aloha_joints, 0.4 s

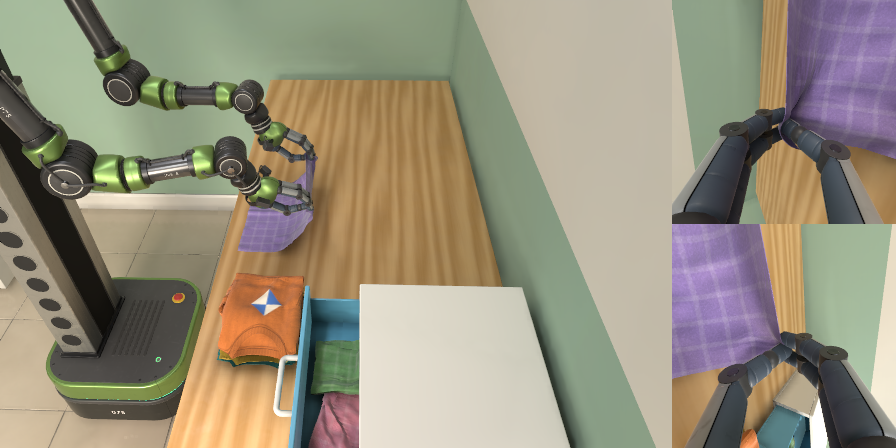R joints -10 11 84 3 -73 4, 688 -105 928, 87 15 -47, 48 -1 88, 0, tips 0 0 143, 12 3 147, -12 4 148. L joints -8 9 85 4 -72 0, 677 129 915, 87 -15 -47, -48 0 -88, 0, tips 0 3 145, 12 -3 147, -12 -3 148. Torso joints 723. Base. Camera 804 -1090 1765, -3 74 -67, 100 3 -1
[-0.131, 0.153, 1.479, 0.073, -1.251, 0.005, 0.00, 0.000, 0.003, 0.145, 0.012, -0.003, 0.147, -0.012, -0.003, 0.148, -0.182, 0.191, 1.466, 0.053, -1.269, 0.062, 0.00, 0.000, 0.000, 0.143, 0.012, 0.003, 0.147, -0.012, 0.004, 0.148, 0.723, 0.000, 0.000, 0.000]

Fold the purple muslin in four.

[-0.131, 0.153, 1.479, 0.073, -1.252, 0.005, 0.00, 0.000, -0.021, 0.131, 0.012, 0.015, 0.137, -0.012, 0.018, 0.136, -0.181, 0.191, 1.466, 0.053, -1.269, 0.061, 0.00, 0.000, 0.020, 0.131, 0.012, -0.016, 0.137, -0.012, -0.015, 0.136, 0.723, 0.000, 0.000, 0.000]
